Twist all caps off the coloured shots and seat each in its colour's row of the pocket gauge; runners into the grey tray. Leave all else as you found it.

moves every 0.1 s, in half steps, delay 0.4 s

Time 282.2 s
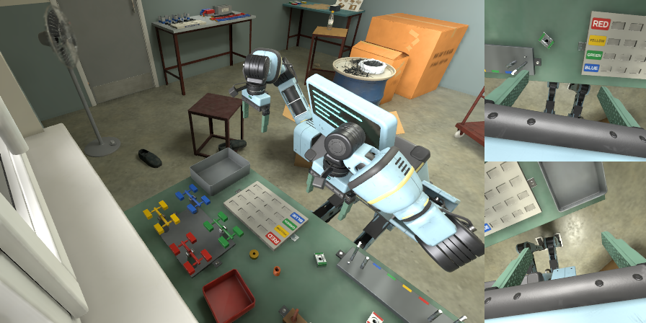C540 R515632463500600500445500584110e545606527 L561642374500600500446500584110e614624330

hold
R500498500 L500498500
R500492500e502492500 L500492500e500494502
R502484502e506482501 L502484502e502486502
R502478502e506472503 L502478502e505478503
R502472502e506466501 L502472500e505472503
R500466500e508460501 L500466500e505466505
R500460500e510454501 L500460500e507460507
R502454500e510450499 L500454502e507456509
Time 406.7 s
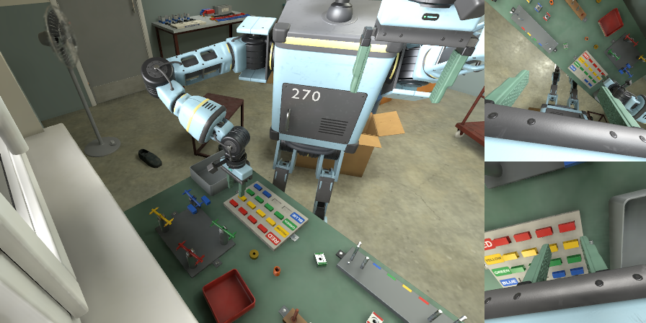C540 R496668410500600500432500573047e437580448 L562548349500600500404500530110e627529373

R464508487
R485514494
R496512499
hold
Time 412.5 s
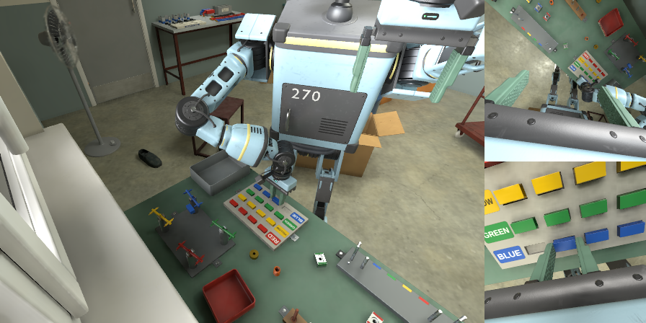C540 R536684414500600500434500575033e465600421 L562548349500600500404500530110e627529373

R500504500502498502505
R500504500500500500500
R500500500
R498496500
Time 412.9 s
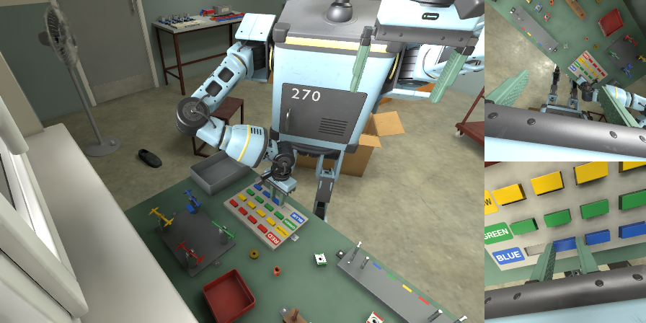C540 R536685414501600500434500575033e465600421 L562548349500600500404500530110e627529373

R496482499e495482497
R487466496
R456458486
R424458478500500500509
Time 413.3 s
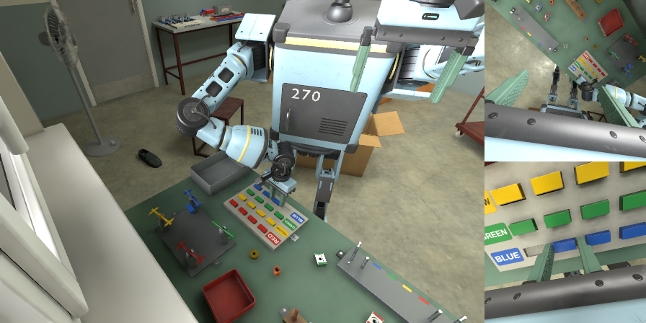C540 R536685414500600500433500574038e465601421 L562548349500600500404500530110e627529373

R407460472
R401464471e436442551
R401466469502498500500
R401466471
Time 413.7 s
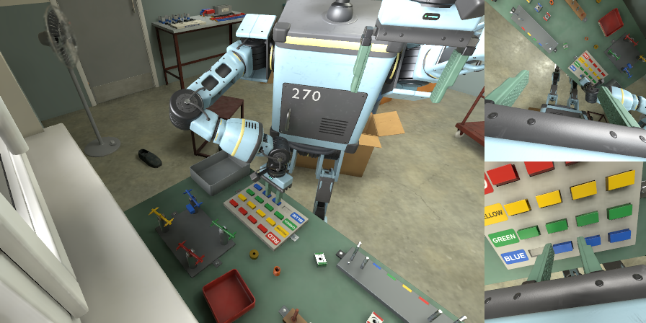C540 R530678412500600500433500574038e461595422 L562548349500600500404500530110e627529373

R401466471
R401466471
R399472469500498502500e469468551
R399478469e476472546
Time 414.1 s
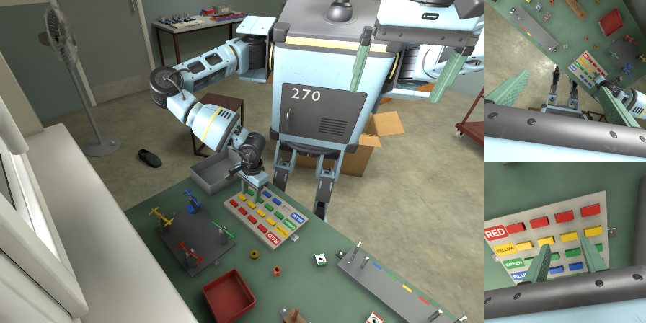C540 R508670405501600501433500574047e446583433 L562548349500600500404500530110e627529373

R399486469e481484541
R401492469e486490532
R412502476500498500500e491498521
R431506479e494500515
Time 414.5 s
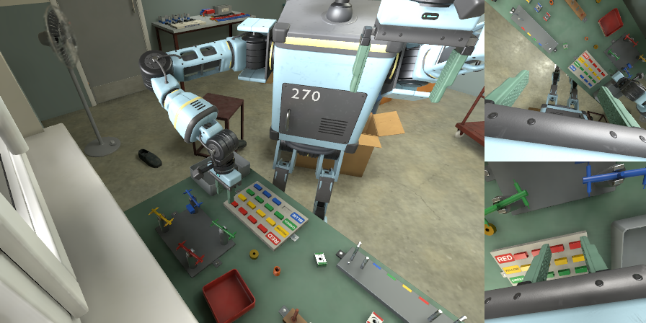C540 R487664399500600501432500573047e438576446 L562548349500600500404500530110e627529373

R456510488
R479514495
R494510497
hold
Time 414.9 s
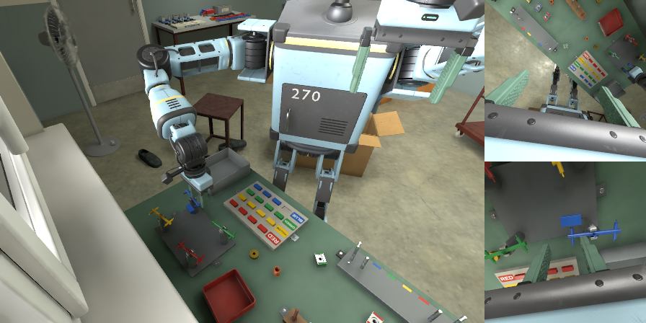C540 R467663393500600501431500573047e435573453 L562548349500600500404500529110e627529373

R500500500
hold
R500502500500502500500
R494512501500510500500
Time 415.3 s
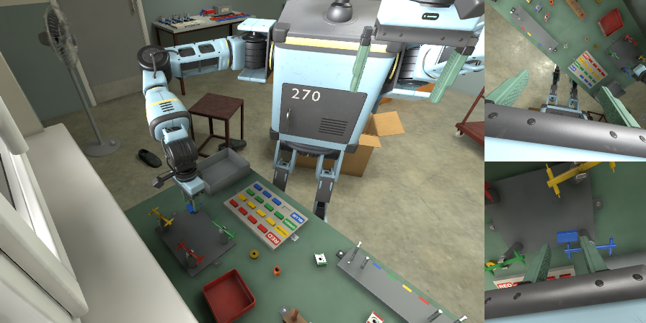C540 R462665391500600501431500573047e434574454 L562548349500600500404500530110e627529373

R490520501500516500500
R492522501500514500500
R498516500500508500500
R500508500
hold
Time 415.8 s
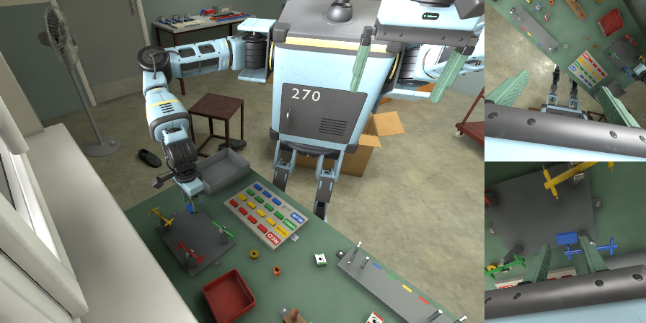C540 R462667391500600501435500576047e434575454 L562548349500600500404500530110e627529373

hold
R500500500500500500460
R500500500500500500460
R500500500500500500460
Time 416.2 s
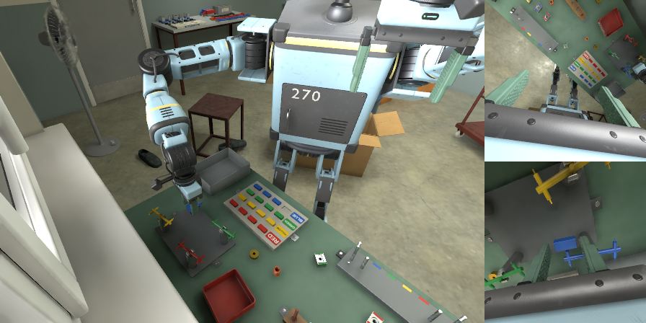C540 R461669391500600501439500579047e435576453 L562548349500600500404500530110e627529373

hold
R500500500500496500500
R500500500500478500500
R500500500500456500500
R498500500500446500500
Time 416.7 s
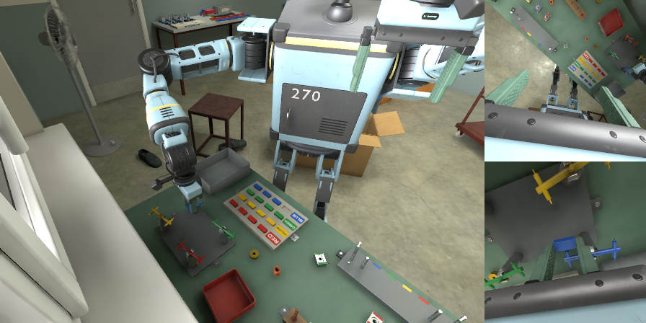C540 R461669391500600501439500579033e435576453 L562548349500600500404500530110e627529373

R494502501500446502500e501492496
R498502500500466500500
hold
hold
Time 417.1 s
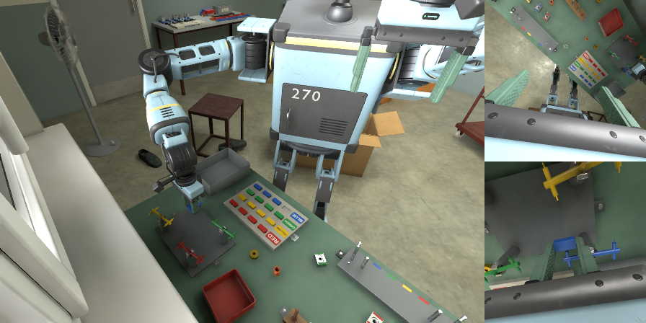C540 R462669391501600501427500568033e435577453 L562548349500600500404500530110e627529373

hold
R495490497
R495478495500504500500
R520468499500508500500
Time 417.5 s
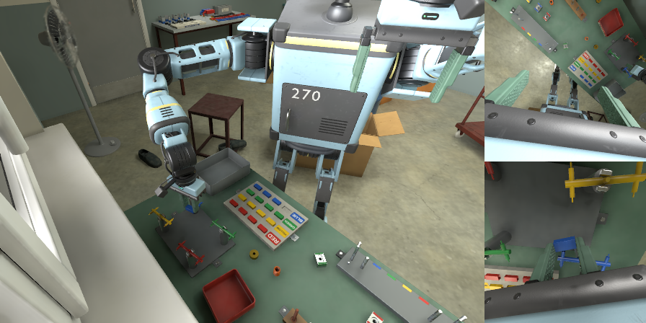C540 R461669391501600501412500547033e435576453 L562548349500600500404500530110e627529373

R555468507500510500500
R586478512500512502500
R605492514500512500500e515498462
R613504517500514500500e521504451
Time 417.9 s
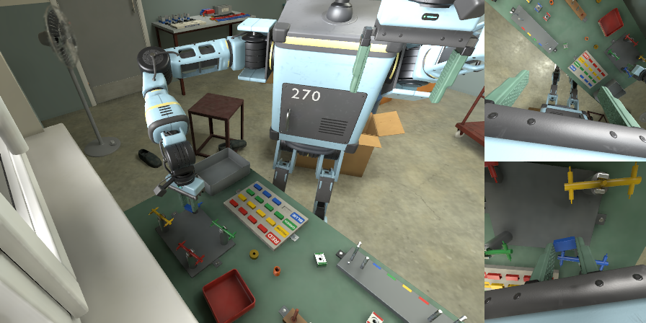C540 R460667391500600501412500548033e435575453 L562548349500600500404500530110e627529373

R613508517500514500500e527510446
R611514517500514498500e534518441
R610522519500516498500e540524436
R610526519500516500500
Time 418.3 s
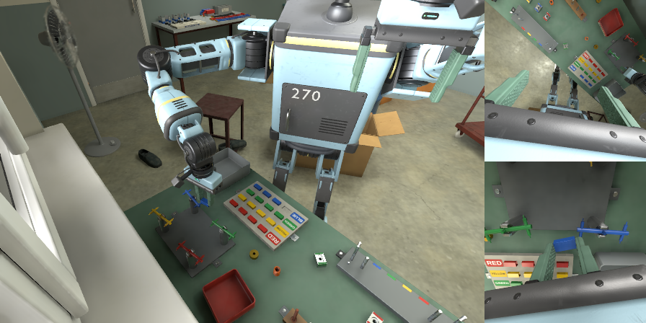C540 R477662393500600501417500556033e436573449 L562548349500600500404500530110e627529373

R609524517500514500500
R611524517500512500500
R611524517500510498500e570540438
R609526517500508498500e577538441
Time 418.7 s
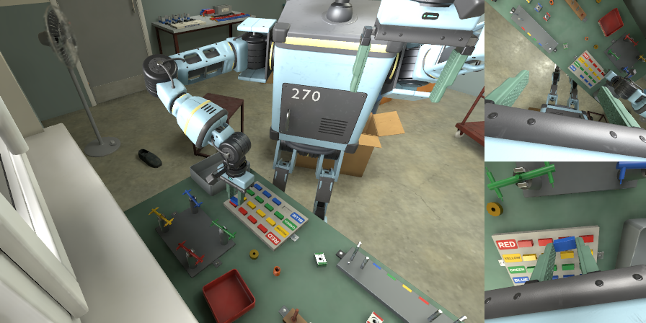C540 R501666398500600501424500564033e443577436 L562548349500600500404500530110e627529373

R603528516500506500500
R583538513
R558544508
R527540504
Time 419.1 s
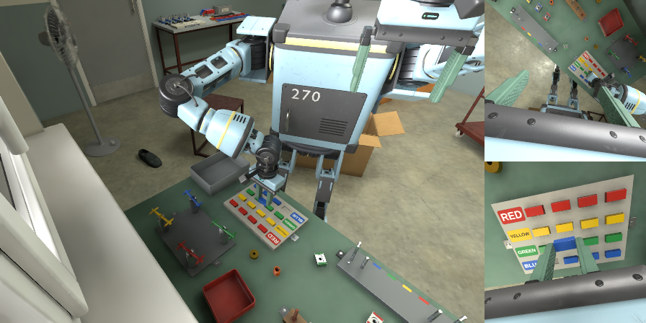C540 R525671401500600501430499571033e457586422 L562548349500600500404500530110e627529373

R506530503
R500516500
hold
R500500500
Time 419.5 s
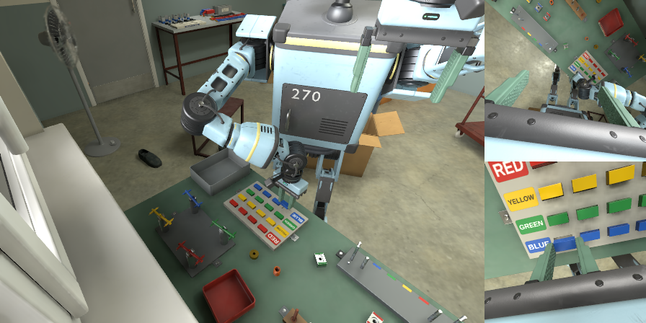C540 R543679404500600501432499573033e472595413 L562548349500600500404500530110e627529373

hold
hold
R500502502
R500506502
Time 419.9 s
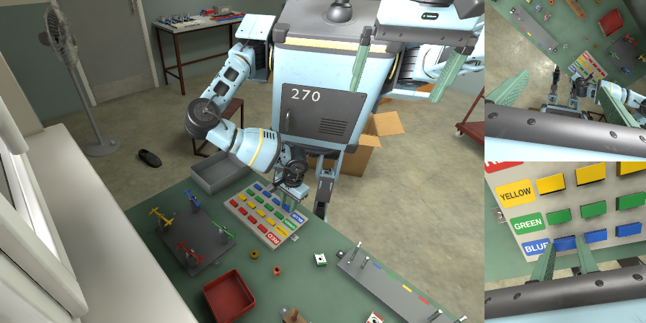C540 R544683404500600501432500573033e474598414 L562548349500600500404500530110e627529373

R500508500
R498508498
R498508498
R500508500
hold
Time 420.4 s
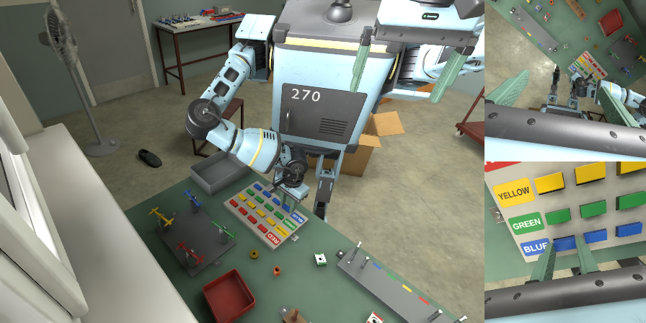C540 R544684405500600501432500573033e474598414 L562548349500600500404500530110e627529373

hold
R500504500500500500510
R500504500500500500505
hold
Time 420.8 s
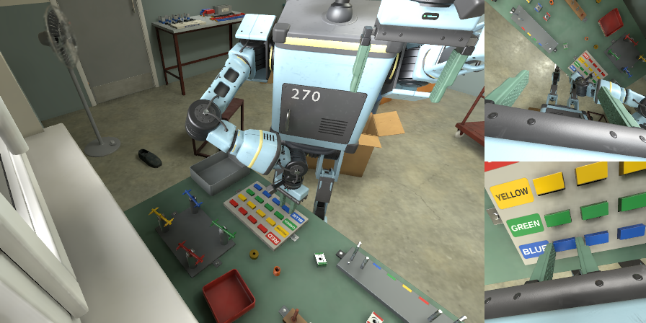C540 R544685405500600501432500573033e474599414 L562548349500600500404500530110e627529373

hold
R500496500
R494480499e492480499
R482466498e480468501
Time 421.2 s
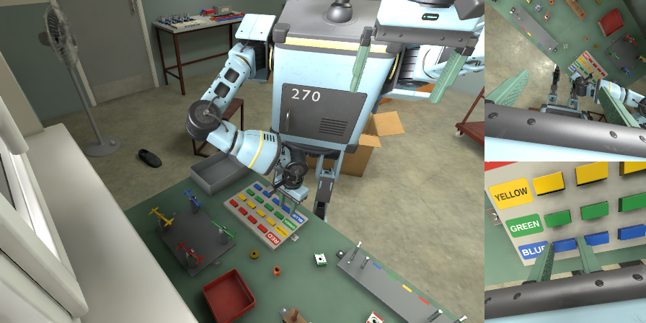C540 R544685405500600500432499573038e474600414 L562548349500600500404500530110e627529373

R449460499e450460517
R415462502500500500540e422458537
R395464502500500500540e412452552
R391470503500500500540e416454562
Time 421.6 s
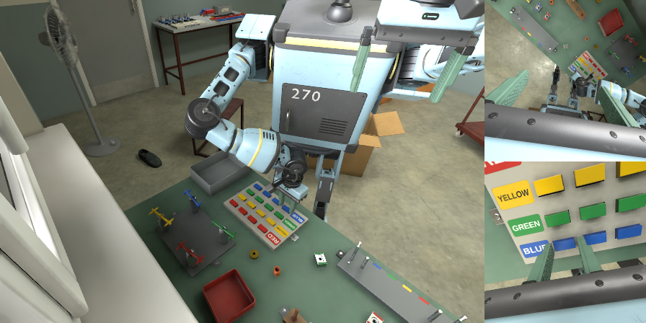C540 R543682404500600500432500573038e473598414 L562548349500600500404500530110e627529373

R391472501498500502540e424456567
R389472499495502509537e433458568
R389470497490504514500e441460569
R387472499488504516500e447464572
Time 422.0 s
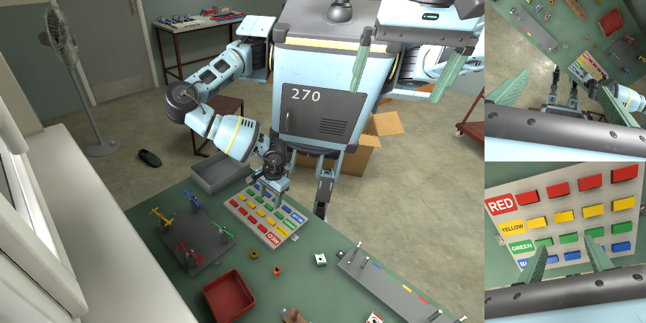C540 R525674405500600500432500573066e459589421 L562548349500600500404500530110e627529373

R387472497486506518500e454468575
R385472498484506518500e460474578
R387476497484506518500e466480577
R389486497487506520500e470498579
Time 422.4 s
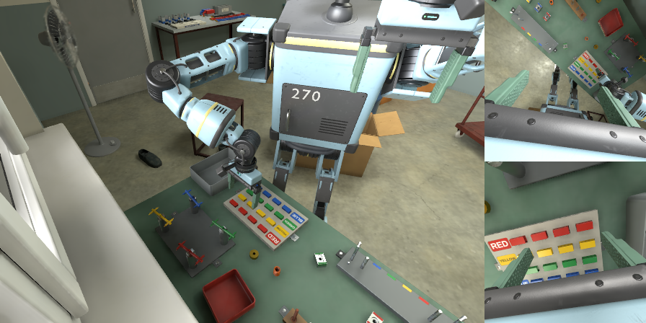C540 R501668404494600494433500574110e444580436 L562548349500600500404500530110e627529373

R398492496486506518500e478510574
R415502500488506516500
R448510501490504514500
R474512500491502511500
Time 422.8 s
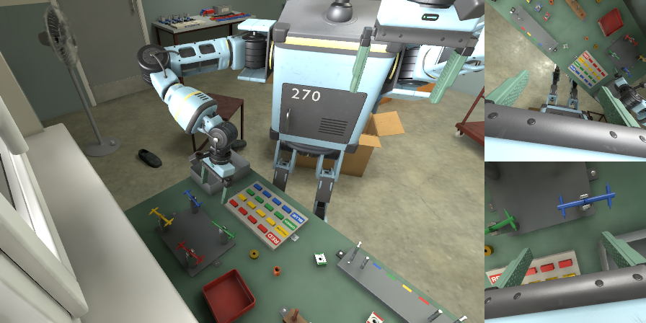C540 R476663404480597484436500577110e435574453 L562548349500600500404500530110e627529373

hold
R498502498
hold
hold
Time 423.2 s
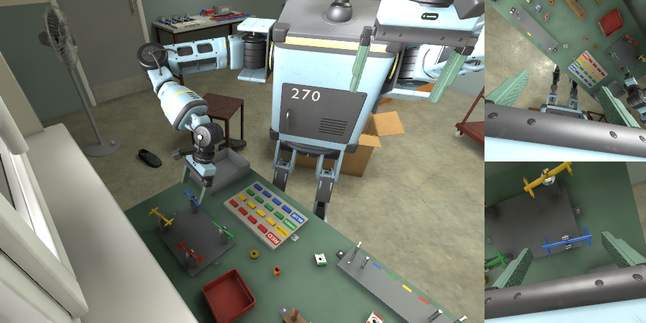C540 R461664403470592476439500579110e431576465 L562548349500600500404500530110e627529373

R502512500500498500500
R502524500
R500530500500496500500
R500526498500496500500
R500520500
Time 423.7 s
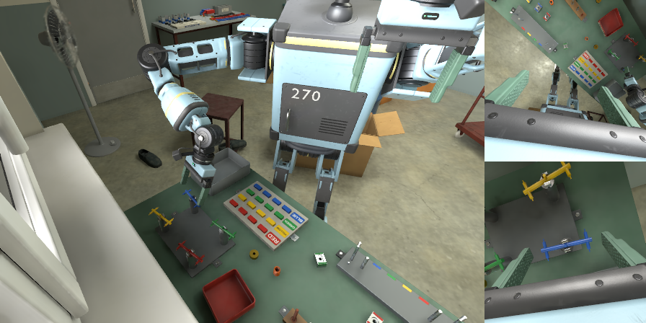C540 R460664403468592475439500579110e431576465 L562548349500600500404500530110e627529373

R500512500
hold
hold
R502500500500500500465
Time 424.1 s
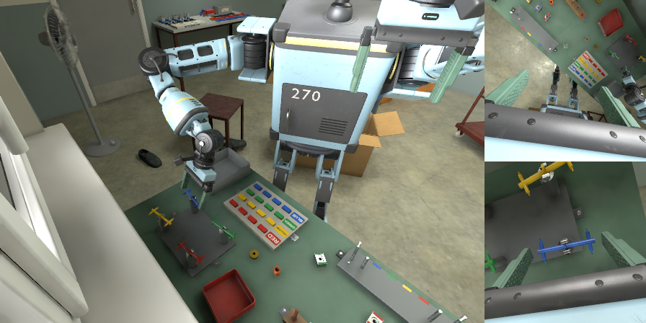C540 R460670403469592475437500578110e432579464 L562548349500600500404500530110e627529373

hold
R500500500
hold
hold
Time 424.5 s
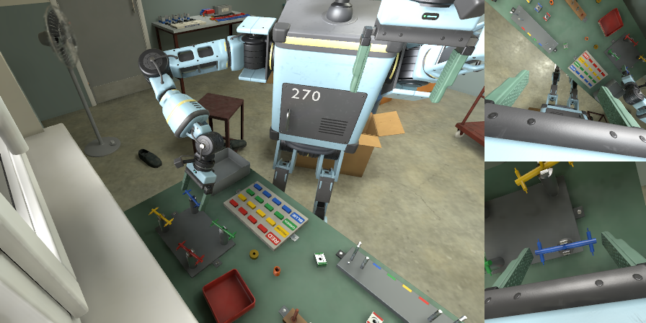C540 R460671403469592475437500578110e432580463 L562548349500600500404500530110e627529373

R500496500
R500490500
R500478500
R500468500
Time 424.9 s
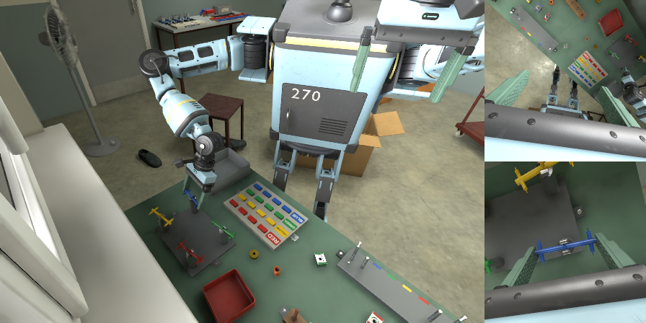C540 R461671403469592475437500578091e432580463 L562548349500600500404500530110e627529373

R500458500e496478513
R500450500e496474513
R502440500505500493500
R505438505511498488500
